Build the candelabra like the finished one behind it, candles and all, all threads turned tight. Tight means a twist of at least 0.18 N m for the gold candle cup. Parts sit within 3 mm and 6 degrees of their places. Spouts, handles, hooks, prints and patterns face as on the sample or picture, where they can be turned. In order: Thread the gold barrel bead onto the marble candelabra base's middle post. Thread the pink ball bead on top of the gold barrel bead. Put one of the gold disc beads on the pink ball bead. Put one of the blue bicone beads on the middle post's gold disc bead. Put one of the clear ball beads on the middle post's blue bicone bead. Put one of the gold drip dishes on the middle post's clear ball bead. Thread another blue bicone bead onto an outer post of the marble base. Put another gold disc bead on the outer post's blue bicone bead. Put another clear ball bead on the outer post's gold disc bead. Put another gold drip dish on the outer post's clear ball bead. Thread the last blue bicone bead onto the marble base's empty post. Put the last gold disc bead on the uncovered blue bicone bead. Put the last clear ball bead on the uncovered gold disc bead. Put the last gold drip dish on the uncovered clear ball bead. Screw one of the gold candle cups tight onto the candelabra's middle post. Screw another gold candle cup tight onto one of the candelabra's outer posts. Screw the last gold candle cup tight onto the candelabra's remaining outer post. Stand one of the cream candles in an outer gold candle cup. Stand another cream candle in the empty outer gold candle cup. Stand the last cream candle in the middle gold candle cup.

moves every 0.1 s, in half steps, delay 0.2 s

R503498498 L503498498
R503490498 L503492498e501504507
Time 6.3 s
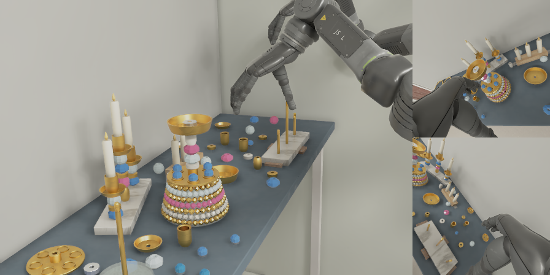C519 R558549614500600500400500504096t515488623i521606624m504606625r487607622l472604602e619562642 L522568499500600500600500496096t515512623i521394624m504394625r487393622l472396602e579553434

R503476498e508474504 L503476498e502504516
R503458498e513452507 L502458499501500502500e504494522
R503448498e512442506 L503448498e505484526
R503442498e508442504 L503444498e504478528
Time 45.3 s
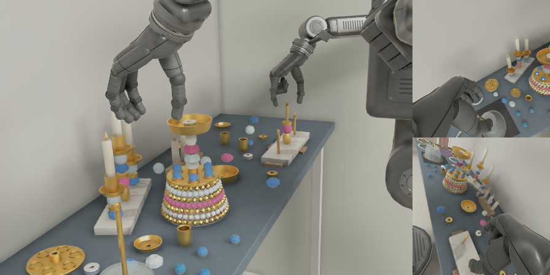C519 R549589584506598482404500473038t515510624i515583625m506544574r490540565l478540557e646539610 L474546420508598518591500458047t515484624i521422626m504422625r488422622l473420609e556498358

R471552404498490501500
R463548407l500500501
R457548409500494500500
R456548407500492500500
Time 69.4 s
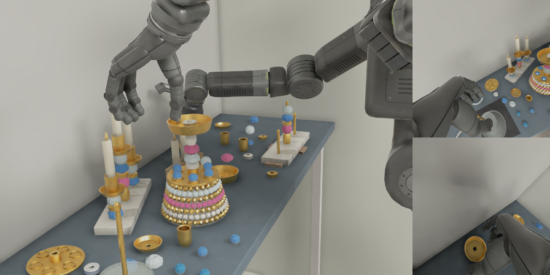C519 R471621613480598500496499600052t515501625i515593626m507544574r490540566l479539559e560570578 L473546420508598518591500458047t515484624i521422626m504422625r488422622l473420609e556498358

R501518502t499500500i499500500
R501516502t500505500i500495500r500500499
R501512502t500501500i500498500r499500500
R501506502t500502500i500498500r499500500
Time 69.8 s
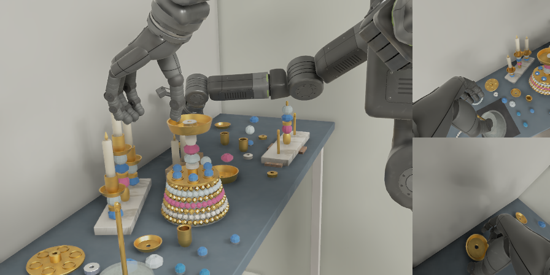C519 R471625613480598499496500600047t515505625i515589626m507544574r490540566l479539559e560570577 L473546420508598518591500458047t515484624i521422626m504422625r488422622l473420609e556498358

R501502502t501508500i501493500m500500498r500500499l500500499
Rt500501500i500499500m499500500r501500500l501500500
Rt500499500i500502500
Rr500500501l500500501
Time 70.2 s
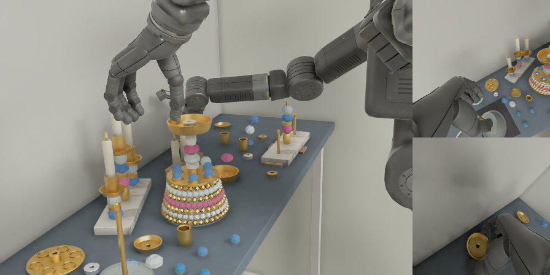C519 R471626613480598499496500600038t515510625i515582626m507544573r490540565l478539559e560571576 L473546420508598518591500458047t515484624i521422626m504422625r488422622l473420609e556498358

Rm500500501
hold
R504498502
hold
R504498502
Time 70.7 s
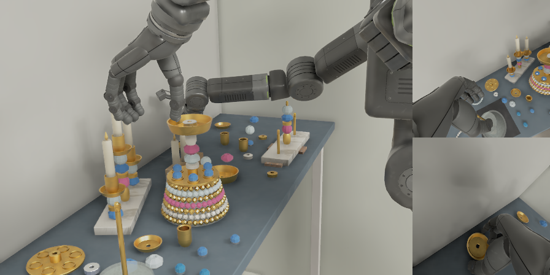C519 R471626613480598499496500600042t515508625i515586626m506544574r490540566l478539560e560571576 L473546420508598518591500458047t515484624i521422626m504422625r488422622l473420609e556498358

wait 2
Rt500502500i500498500
Rt500504500i500496500
R501498502500498500500
Rt500503500i500496500
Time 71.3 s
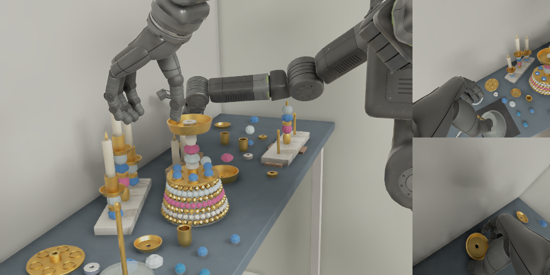C519 R471626613480598499496500600041t515509625i515585626m506544574r490540566l478539560e560571577 L473546420508598518591500458047t515484624i521422626m504422625r488422622l473420609e556498358

R501500502500498500500t500503500i500496500
R500500500500498500500
hold
Rt501508499i501492499m500500497r500500498l501500498
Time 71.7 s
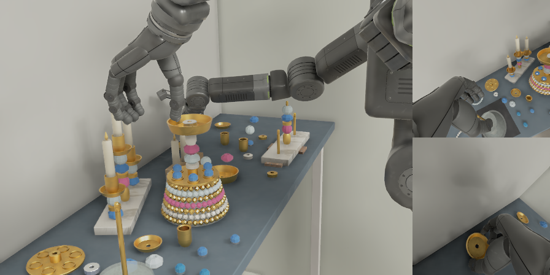C519 R471626613480598499495500600036t515511625i515581626m506544574r490540566l478539560e561571577 L473546420508598518591500458047t515484624i521422626m504422625r488422622l473420609e556498358

Rt501513498i501486498r500500497
Rm500500497r500500497l501500497
R501494502t500516498i501485498m500500497r500500497
R504478502500496500500m500500497r500500497l501500497e509496518
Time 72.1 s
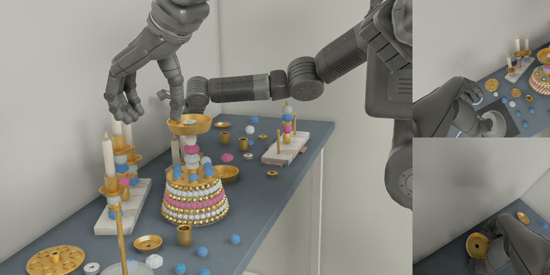C519 R471626613480598499495500600034t515513624i515579625m506544572r490540564l479539558e560571577 L473546420508598518591500458047t515484624i521422626m504422625r488422622l473420609e556498358

R506460505500490500500m501500497r500500497
R518442507500478500500m501500497r500500497l500500498
R528434504498470501500m500500497r500500497l500500498
R541432501498464501500
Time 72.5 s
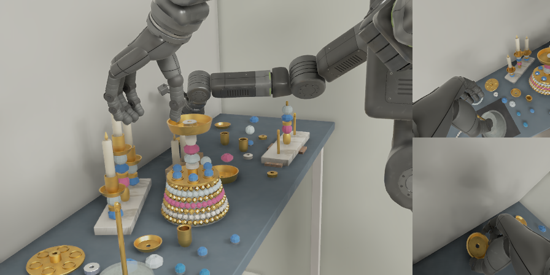C519 R472620613480598498490500599033t515513624i515579625m506544568r490540561l479539555e562570580 L473546420508598518591500458047t515484624i521422626m504422625r488422622l473420609e556498358

R549434498499460498500t501514499m500500497r500501498l500501498
R556438497500460500500
R559442495500460500500
R569446495499460498500t501513499i501487499m500501499r499501499l500501499
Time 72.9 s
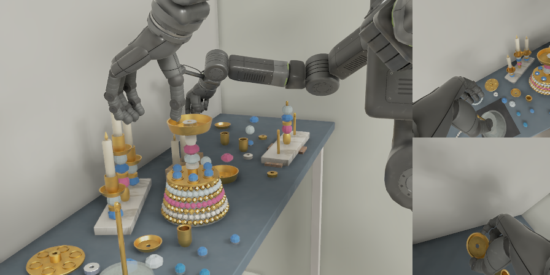C519 R480606613482598493464500593033t515513624i515579625m506544564r490540558l479540552e575572591 L473546420508598518591500458047t515484624i521422626m504422625r488422622l473420609e556498358

R578448493497460500500t501512499i501488499e589478553
R588454493497462500500i501489499m500501499r500501499l500501499
R592460492498462501500t500511499r500502499
R589466491500460500500i501490499
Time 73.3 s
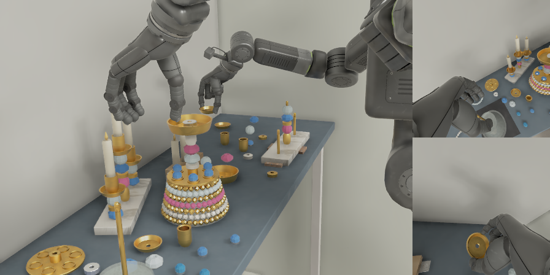C519 R495596611484598488439500579034t515513624i515579625m507545563r490541557l478541551e592569601 L473546420508598518591500458047t515484624i521422626m504422625r488422622l473420609e556498358

R577472491499460498500
R562478492497460500500t501511499
R552482495497460500500
R543486497499460498500
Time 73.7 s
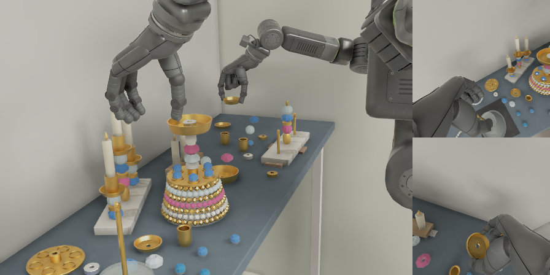C519 R513589609488598485420500559034t515513624i515579625m507545563r490543556l478542551e612562609 L474546420508598518591500458047t515484624i521422626m504422625r488422622l473420609e556498358

R538488496499462498500
R538488493498462501500
R539490492498460501500
R539490492500460500500
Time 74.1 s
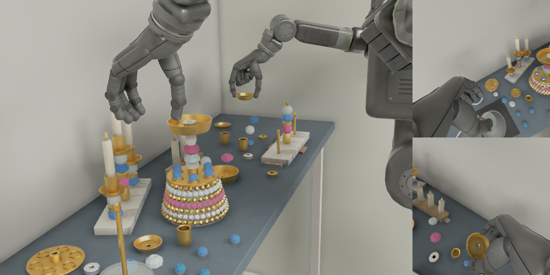C519 R522586607493598482406500535034t515513624i515579625m507545563r490543556l478542551e624554612 L473546420508598518591500458047t515484624i521422626m504422625r488422622l473420609e556498358

R539490492499460498500
R541490491499460498500
R544494489500462500500
R549498488500462500500
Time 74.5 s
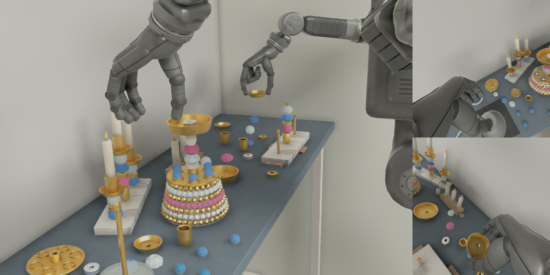C519 R531584605499598480400500507034t515513624i515579625m507545563r490543556l478542551e632547613 L474546420508598518591500458047t515484624i521422626m504422625r488422622l473420609e556498358

R549502485499464498500
R543506487499472498500
R534510489500480500500
R518508494500488500500
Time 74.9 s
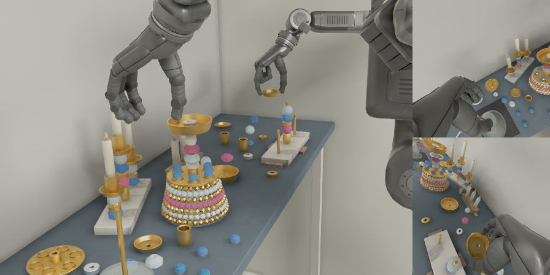C519 R541584602504598481402500481034t515513624i515579625m507545563r490543556l478542551e638540613 L474546420508598518591500458047t515484624i521422626m504422625r488422622l473420609e556498358

hold
hold
hold
hold
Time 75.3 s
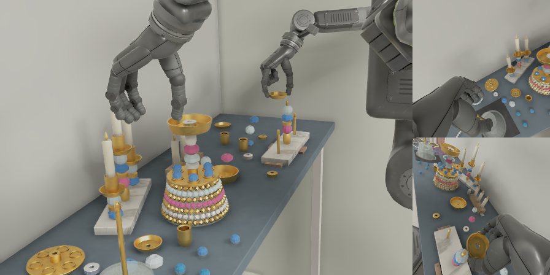C519 R545585601505598481404500473034t515513624i515579625m507545563r490543556l478542551e641535613 L474546420508598518591500458047t515484624i521422626m504422625r488422622l473420609e556498358

hold
hold
R497500500
hold
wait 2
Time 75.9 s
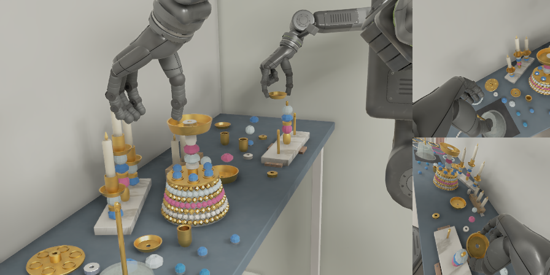C519 R544585601505598481404500474034t515513624i515579625m507545563r490543556l478542551e641535613 L474546420508598518591500458047t515484624i521422626m504422625r488422622l473420609e556498358

R514502495
R526504488
R530504487
R527504486t500512499i501489499
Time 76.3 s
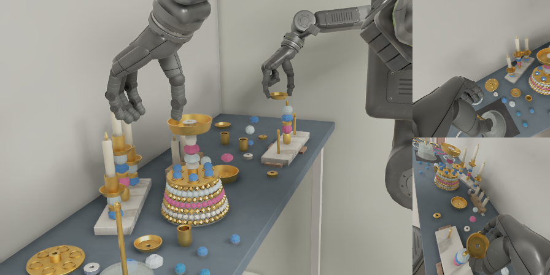C519 R546586600505598481404500474034t515513624i515579625m507545563r490543556l478542551e642533613 L473546420508598518591500458047t515484624i521422626m504422625r488422622l473420609e556498358

R517506492
R506510498
R500512500
R498512501
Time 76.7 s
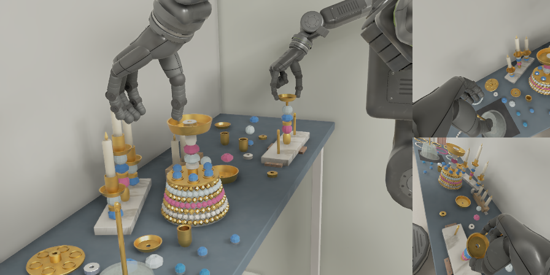C519 R551587598505598481404500474034t515513624i515579625m507545563r490543556l478542551e644515612 L474546420508598518591500458047t515484624i521422626m504422625r488422622l473420609e556498358

hold
hold
hold
hold
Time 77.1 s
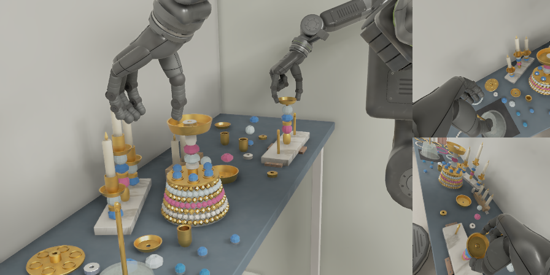C519 R551589598505598481404500474034t515513624i515579625m507545563r490543556l478542551e644516613 L474546420508598518591500458047t515484624i521422626m504422625r488422622l473420609e556498358

R498508501
R498518501
hold
hold
hold
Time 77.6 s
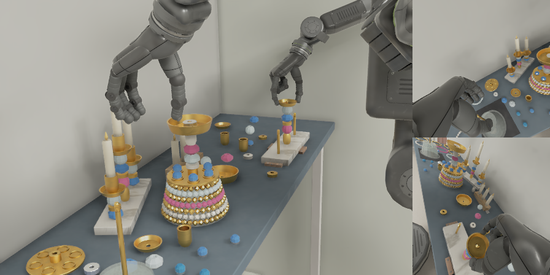C519 R551591598505598481404500474034t515513624i515579625m507545563r490543556l478542551e644518613 L474546420508598518591500458047t515484624i521422626m504422625r488422622l473420609e556498358

R498502501
Rt500508499i501492499
R498502501500502500500t500503500i500497500
Rt500499500i500501500
Rt500499500i500501500
R498498501t500498500i500502500
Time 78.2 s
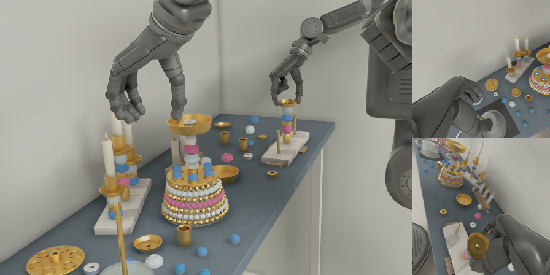C519 R551591598505598481403500474035t515512624i515579625m507545563r490543556l478542551e644518613 L474546420508598518591500458047t515484624i521422626m504422625r488422622l473420609e556498358

R499480498t500498500i500502500
R498460501t500495500i500505500m500499502r500499501l500499501
R496458524500508500500t500497500m500499505r500499502
R492468552500518500500m500500506r500498506l501498505
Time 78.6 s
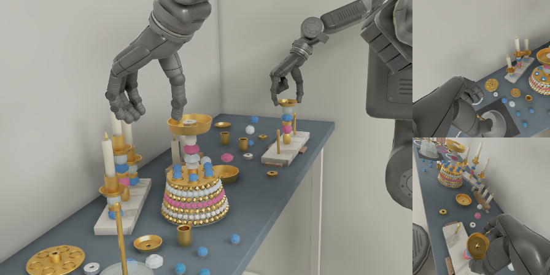C519 R551590598505598481403500475038t515510624i515582625m507545563r490543556l478542551e644516613 L474546420508598518591500458047t515484624i521422626m504422625r488422622l473420609e556498358

R488488575500528500500m500500506r500499504l501499504
R484506591499534498500m500500506r500497504l501498504
R483520592499538498500m500499505r500498503l501499503
R483528586500538500500r500499503
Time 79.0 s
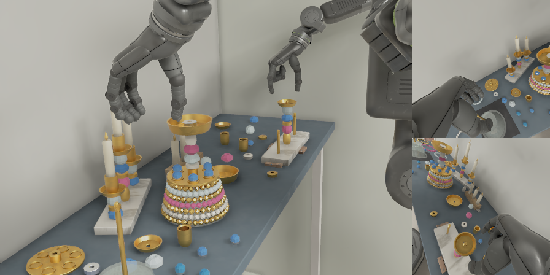C519 R550583607503598481401500486043t515507624i515586625m507544569r490541561l479539555e644511612 L474546420508598518591500458047t515484624i521422626m504422625r488422622l473420609e556498358

R484530578501538502500
R487530571501540502500r500501501l500500501
R488528563500540500500r500501501l500500501
R488528557502538499500r500501501
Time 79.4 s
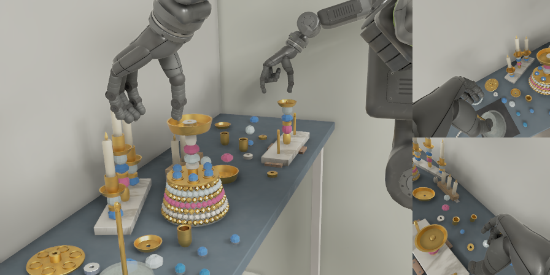C519 R547588624497598480401500513043t515507624i515586625m507543574r490539564l479538558e644520613 L474546421508598518591500458047t515484624i521422626m504422625r488422622l473420609e556498358

R488528553502538499500r500500501l500501501
R490528549502538499500r500500501
R489526544501538502500
R487526543501538502500
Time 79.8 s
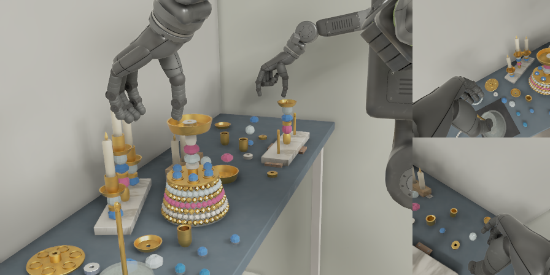C519 R545595637492598481408500540043t515507624i515586625m507543574r490540565l479539559e643533613 L474546420508598518591500458047t515484624i521422626m504422625r488422622l473420609e556498358

R487526543502540499500
R486526544502540499500
R486526544500538500500
R486526544500538500500
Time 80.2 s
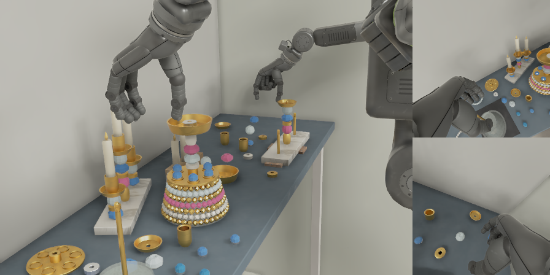C519 R542600646487598484423500563043t515507624i515586625m507543574r490540566l479539560e640542612 L474546420508598518591500458047t515484624i521422626m504422625r488422622l473420609e556498358

R486526544502540499500
R485526542502540499500
R485526539500538500500
R486524541500538500500
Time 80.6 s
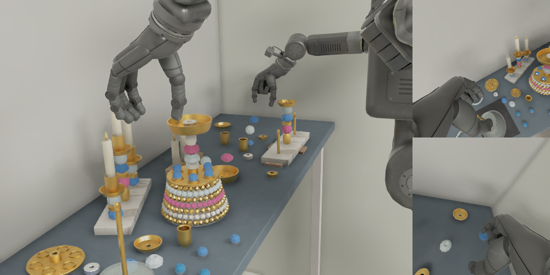C519 R540606655483598488443500582043t515507624i515586625m507543574r490540566l479539560e634552611 L474546420508598518591500458047t515484624i521422626m504422625r488422622l473420609e556498358

R488526540502540499500
R489526539502538499500
R490528536502536499500
R490526536500534500500
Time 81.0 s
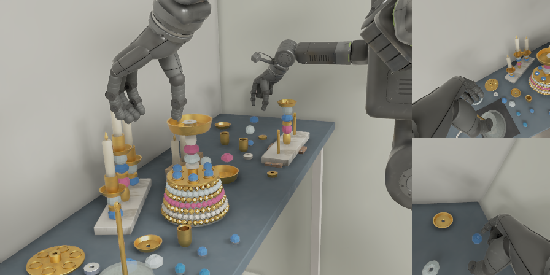C519 R537611664481598493468501595043t515507624i515586625m507543574r490540566l479539560e625561609 L474546420508598518591500458047t515484624i521422626m504422625r488422622l473420609e556498358

R490524530500528500500
R494520525502520499500
R497512512502510499500
hold
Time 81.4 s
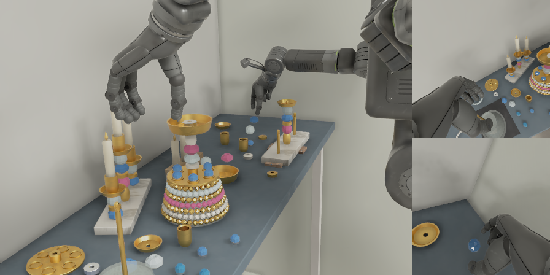C519 R535617671480598497492501600043t515507624i515586625m507543574r490540566l479539560e614566607 L473546420508598518591500458047t515484624i521422626m504422625r488422622l473420609e556498358

hold
hold
hold
hold
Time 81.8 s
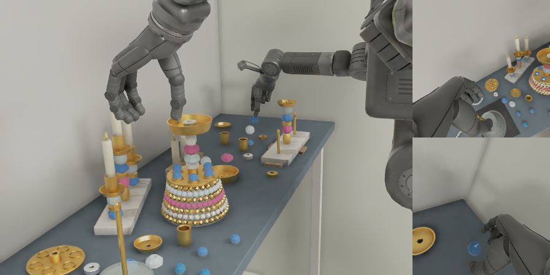C519 R534618673480598499496500600043t515507624i515586625m507543574r490540566l479539560e612567606 L473546420508598518591500458047t515484624i521422626m504422625r488422622l473420609e556498358

R501498502
hold
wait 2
R497512500t500505500i500494500
R496524501t500511500i500489500
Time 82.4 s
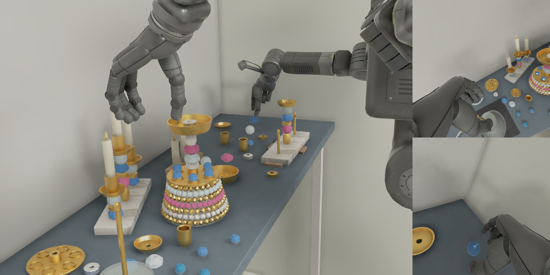C519 R535618673480598499496500600043t515507624i515586625m507543574r490540566l479539560e612567606 L473546420508598518591500458047t515484624i521422626m504422625r488422622l473420609e556498358

R496530501t500511500i500488500
R498528501t500510500i500488500
R500522500t500509500i500495500
R500514500t500508500i500495500
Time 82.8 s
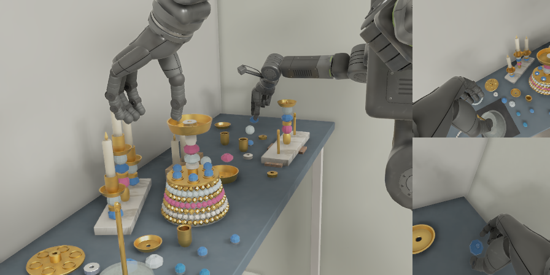C519 R534623673480598499496500600027t515517624i515575625m507543574r490540566l479539560e611568606 L473546420508598518591500458047t515484624i521422626m504422625r488422622l473420609e556498358

R500506500t501500499i501496499
Rt501504498i501490498m500500499r500500498l500500499
Rt501510498i502486497m500500497r500500497l500500497
R498502501500498500500t501513497i502487497l501500497
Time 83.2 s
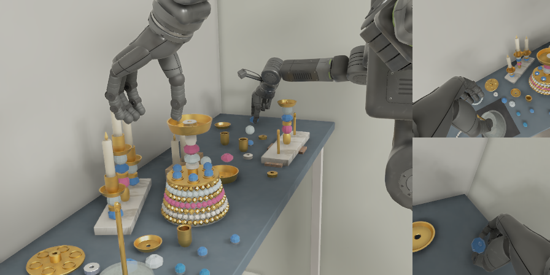C519 R534625673480598499496500600018t515523624i515569625m507543574r490540566l479539560e610569605 L473546420508598518591500458047t515484624i521422626m504422625r488422622l473420609e556498358

Rt501514497m500500497r500500497
R500500500500498500500i501487497m500500497r500500497l501501498
Rm500500497l500500498
Rm500500497r500500497l500500498
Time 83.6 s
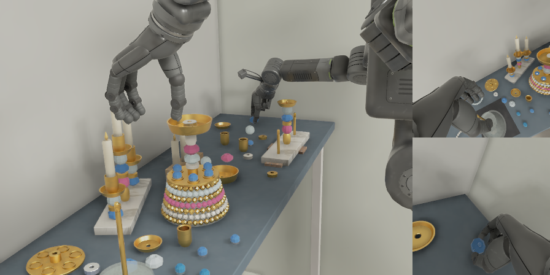C519 R534626673480598499495500600017t515524624i516567625m507543570r490540562l479539556e610569605 L473546420508598518591500458047t515484624i521422626m504422625r488422622l473420609e556498358

Rm500500497l500500498
Rm500500497r500501497l500501498
R500498500
R499486496m500501498l500501498
